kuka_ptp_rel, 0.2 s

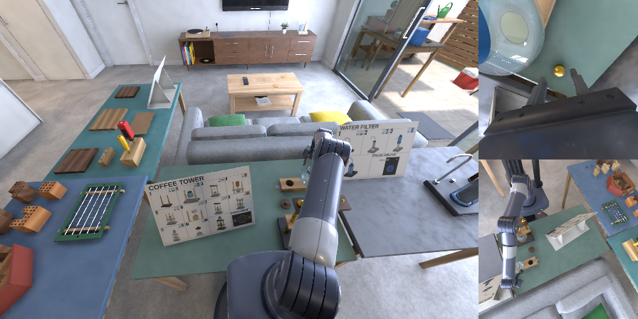R joints 28 85 28 0 67 17, 639 -308 54, -1 0 -100, 70 71 -1, 47. Torso joints 542. Base. Camera 20 146 845, 66 -5 -75, -8 -100 0

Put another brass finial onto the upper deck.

PTP_REL {A1 -0.06, A2 2.23, A3 -1.59, A4 0.01, A5 -0.65, A6 0.07}
